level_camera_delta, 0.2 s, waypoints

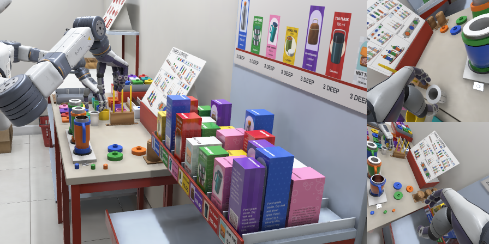R -218 310 1326, 0 100 0, 52 0 85, 57, tips 15 11 124, 24 83 125, 6 82 125, -10 41 66, -21 39 60. L -387 536 1900, 0 100 0, -93 0 37, 58, tips 15 -10 125, 24 -83 125, 6 -83 126, -10 -40 66, -21 -39 60. Base. Camera 1471, 1 29 96, 100 -5 0

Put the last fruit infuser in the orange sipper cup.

R500500500500500500501t500500500i500500500m500500500r500500499l499500499 L501510501499500499499t500500500i500500500m500500500r500500500l501500500
